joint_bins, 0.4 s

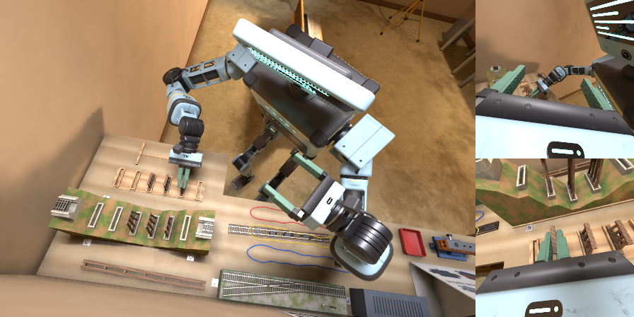R joints 83 43 -59 124 -141 59 34, 549 -80 58, 63 53 -57, 64 -77 0, 9. L joints 87 40 -5 118 -60 71 -18, 421 163 392, 8 -99 -7, -99 -7 -8, 110. Torso joints 328. Base. Camera 694 195 837, -42 -25 -87, -72 68 15

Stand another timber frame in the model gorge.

134 128 129 129 134 132 129 1 128 128 128 128 128 128 128 255 128 128 128 128
